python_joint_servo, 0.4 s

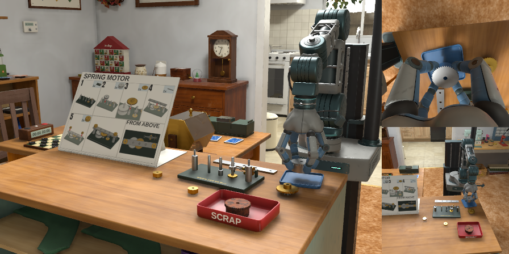R joints -20 20 -12 133 0 59 49, 464 60 50, 1 0 -100, 66 -75 0, 46, tips 0 -33 156, 33 0 156, 0 32 156, -32 0 156. Torso joints 511. Base. Camera 1602 384 423, -84 -50 -23, -51 86 -1
arm.servo_j([-0.349, 0.344, -0.207, 2.313, -0.007, 1.028, 0.860])
arm.gripper.move(0.046)
arm.move_thumb(0.000, -0.033, 0.156)
arm.move_index(0.033, 0.000, 0.156)
arm.move_middle(0.000, 0.032, 0.156)
arm.move_ring(-0.032, 0.000, 0.156)
torso.move(0.511)
base.move(0.000, 0.000, 0.000)

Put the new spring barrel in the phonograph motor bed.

arm.servo_j([-0.194, 0.342, -0.163, 2.079, 0.007, 1.226, 0.694])
arm.gripper.move(0.031)
arm.move_thumb(0.000, -0.015, 0.149)
arm.move_index(0.005, 0.000, 0.143)
arm.move_middle(0.000, 0.006, 0.144)
arm.move_ring(-0.004, 0.000, 0.143)
